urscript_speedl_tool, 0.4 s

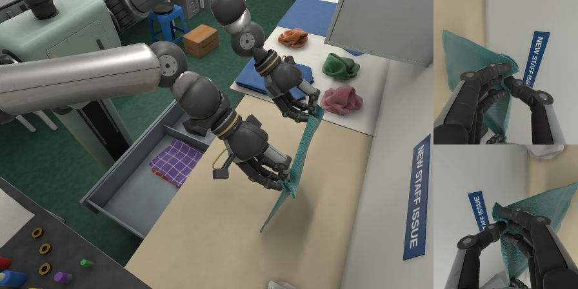R 115 433 227, 69 62 -38, -53 79 33, 1, tips 0 -8 143, 23 0 143, 0 11 146, -23 0 143. L 215 435 408, 68 62 -39, 55 -78 -29, 1, tips 0 6 142, 23 -1 143, 0 -12 147, -23 0 143. Base. Camera 1592, -4 81 59, 100 4 0

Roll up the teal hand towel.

speedl(in_tool([0.001, -0.004, 0.004, 0.01, 0.00, 0.00]), a=5) # right
rq_move(255) # right
set_thumb([0.000, 0.000, 0.000]) # right
set_index([0.000, 0.000, 0.000]) # right
set_middle([0.000, 0.000, 0.000]) # right
set_ring([0.000, 0.000, 0.000]) # right
speedl(in_tool([0.000, 0.005, 0.006, -0.02, 0.00, 0.00]), a=5) # left
rq_move(255) # left
set_thumb([0.000, 0.000, 0.000]) # left
set_index([0.000, 0.000, 0.000]) # left
set_middle([0.000, 0.000, 0.000]) # left
set_ring([0.000, 0.000, 0.000]) # left
set_base([0.000, 0.000, 0.000])
